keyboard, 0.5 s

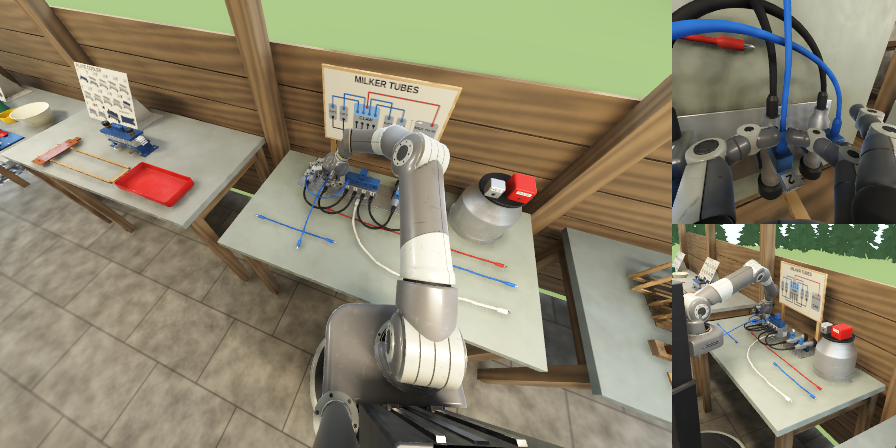R -48 779 779, -40 91 15, -84 -42 34, 5, tips 0 -16 157, 30 94 176, 0 12 160, -30 94 177. Base. Head 2 56. Camera 863, 0 83 56, 100 0 0

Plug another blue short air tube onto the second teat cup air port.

> z6 thumb 0 -20 9 middle 0 29 18 B 0 0 0.1
